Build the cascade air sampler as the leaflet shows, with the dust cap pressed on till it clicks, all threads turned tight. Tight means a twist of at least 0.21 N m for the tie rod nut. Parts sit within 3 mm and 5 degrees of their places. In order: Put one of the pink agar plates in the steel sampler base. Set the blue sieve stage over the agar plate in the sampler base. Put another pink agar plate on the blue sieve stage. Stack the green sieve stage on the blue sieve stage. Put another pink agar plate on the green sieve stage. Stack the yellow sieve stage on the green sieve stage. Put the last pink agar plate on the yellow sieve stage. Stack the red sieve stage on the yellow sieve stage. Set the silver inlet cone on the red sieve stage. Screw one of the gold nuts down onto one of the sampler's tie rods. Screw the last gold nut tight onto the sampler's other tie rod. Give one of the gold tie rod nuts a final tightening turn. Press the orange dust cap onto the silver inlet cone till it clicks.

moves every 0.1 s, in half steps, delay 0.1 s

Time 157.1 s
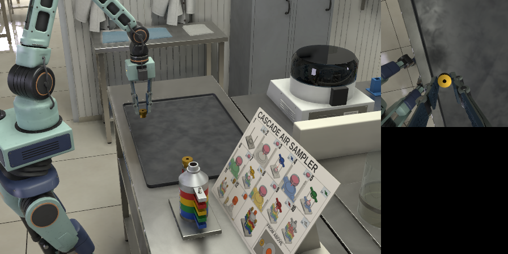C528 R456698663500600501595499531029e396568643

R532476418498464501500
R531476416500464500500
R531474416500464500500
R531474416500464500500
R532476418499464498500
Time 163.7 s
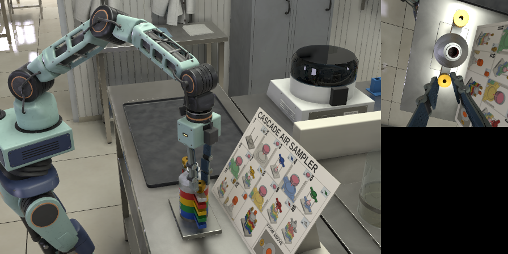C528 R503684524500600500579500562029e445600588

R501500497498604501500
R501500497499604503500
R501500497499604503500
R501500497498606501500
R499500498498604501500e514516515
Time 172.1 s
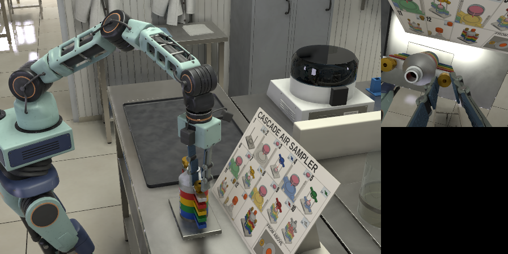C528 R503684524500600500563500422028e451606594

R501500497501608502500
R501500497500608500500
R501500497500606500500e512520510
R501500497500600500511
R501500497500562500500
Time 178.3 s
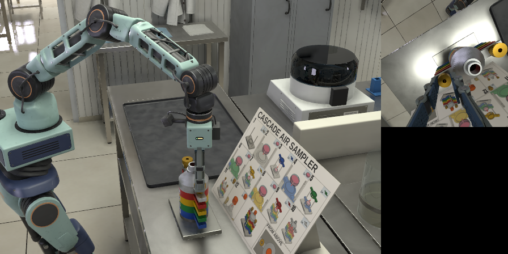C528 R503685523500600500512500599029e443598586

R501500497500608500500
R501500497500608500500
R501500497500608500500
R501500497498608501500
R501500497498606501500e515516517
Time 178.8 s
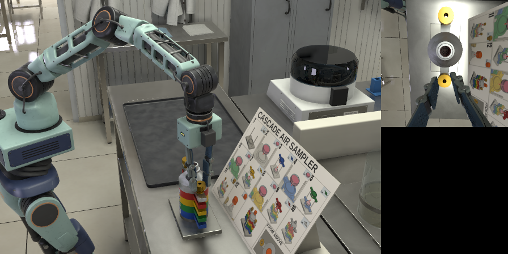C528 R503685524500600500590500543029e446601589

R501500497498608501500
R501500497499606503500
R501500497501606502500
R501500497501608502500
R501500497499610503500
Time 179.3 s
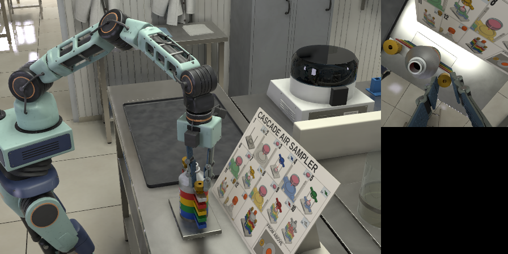C528 R503685524501600501584500445029e449605592

R499500498499608503500e516518514
R499500498499608503500
R499500498501608502500
R499500498500606500500
R499500498500608500500
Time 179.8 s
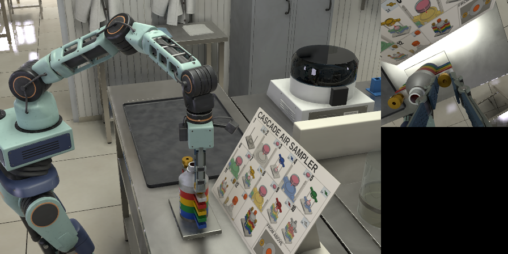C528 R503685524500600500496500400029e453609596

R499500498501598502510e511520503
R501500497501560502500
R499500498500522500500
hold
R500500500500492500500
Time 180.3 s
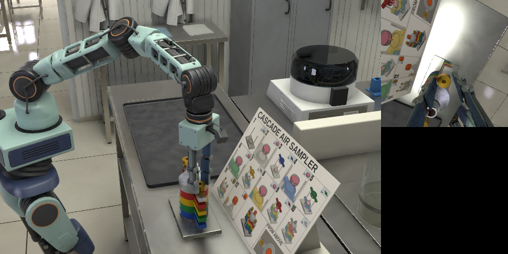C528 R503685523500600500442500419039e455612597

R500500500500454500500
R500500500500414500500
R500500500500396500500
R500500500500392500500
R500500500499392498500e493488495
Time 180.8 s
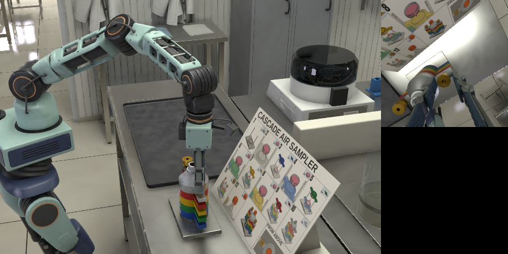C528 R503685523500600500501500400039e453609595

R500500500499392498500
R501500502500392500500
R500500500500394500500
R500500500502394499500
R498500501502394499500
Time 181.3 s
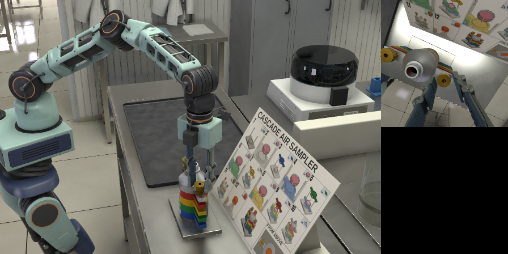C528 R503685523500600500587500450039e450605593

R500498500499394498500e490488494
R500500500499394498500
R501500502500394500500
R500500500500394500500
R500500500500394500500
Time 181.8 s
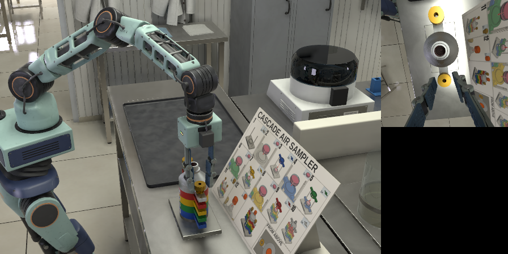C528 R503685523500600500588500547039e447602590

R500500500500392500500
R500498500499392498500
R500500500501392497500
R500500500502392499500e492494488
R500500500500392500500
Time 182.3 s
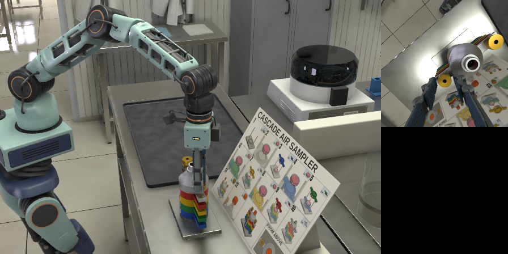C528 R503685523501600500506500600039e443599586

R500502500500392500500
R500500500500392500500
R500500500499394498500
R501500502499394498500
R500498500500392500500
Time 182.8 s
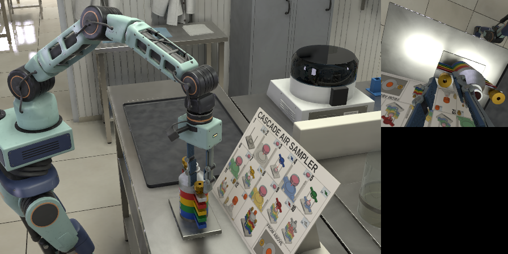C528 R503685523500600500418500558039e440597582

R500498500500392500500
R500500500502392499500
R498500501502400499500
R500500500500436500500
hold
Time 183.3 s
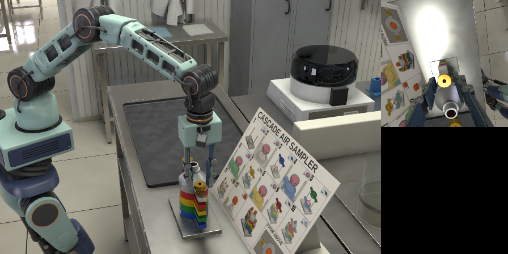C528 R503685523500600500406500466039e436596577

hold
R499502498500500500483
hold
R500500500
hold
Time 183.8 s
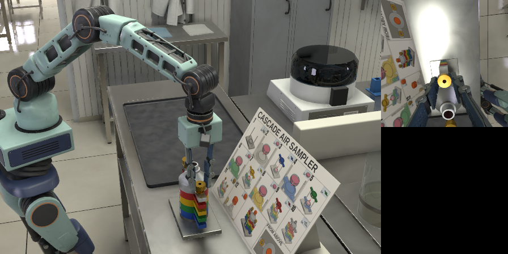C528 R503685523500600500407500462029e436596576

hold
hold
R500500500500500500490
hold
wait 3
R500500500500546500500
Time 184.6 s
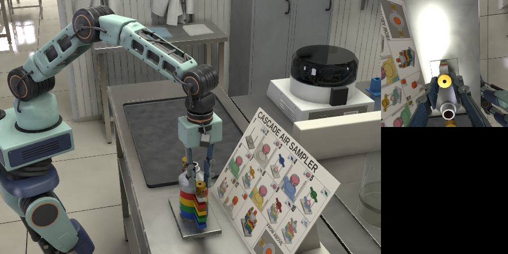C528 R503685523500600500407500462029e436596576

R500500500500592500500
R500500500500606500500e515504524
R500500500500606500500
R500500500498606501500
R500500500499608503500
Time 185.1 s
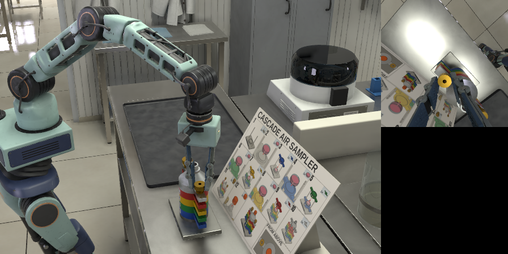C528 R503685523500600500406500535029e438596580

R500500500501610502500
R500500500501606502500
R502500499501606502500
R502500499501608502500
R502500499501608502500
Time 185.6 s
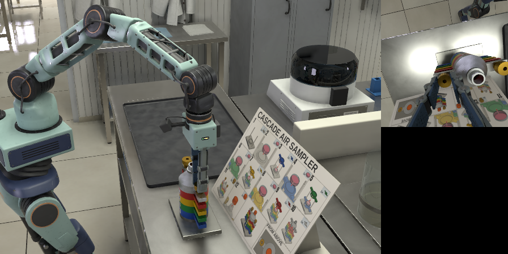C528 R503685523500600500481500598029e442598585

R502500499501608502500
R502500499500608500500e516512519
R501500497500608500500
R501500497500606500500
R501500497498608501500
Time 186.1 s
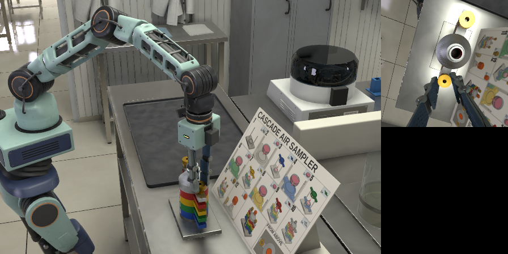C528 R503685524500600500574500567029e446601589

R501500497498606501500
R501500497499606503500
R501500497499608503500
R501500497498608501500e516518514
R501500497498606501500
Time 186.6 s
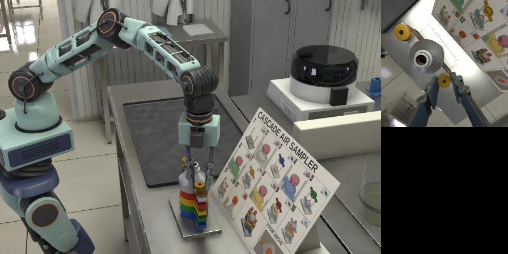C528 R503685524500600500596500472029e449604592

R500500496501608502500
R498500496501608502500
R499500498499608503500
R499500498499606503500e514520511
R499500498501608502500
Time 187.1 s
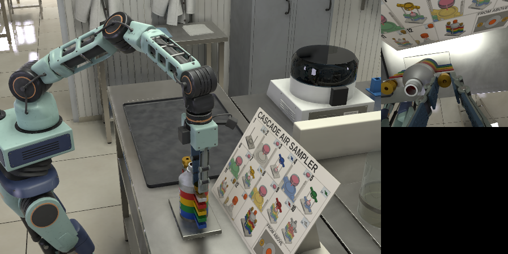C528 R503685524500600500527500404029e452608595

R499500498501608502500
R499500498501602502510
R499500498500562500500
R499500498500520500500
hold
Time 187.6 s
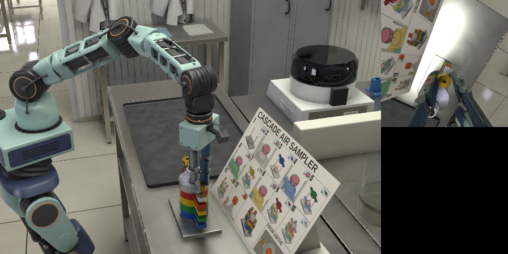C528 R503685523500600500443500418037e454611597

R500500500500492500500
R500500500500456500500
R500500500500414500500e495494496
R500500500500394500500
R500500500500394500500
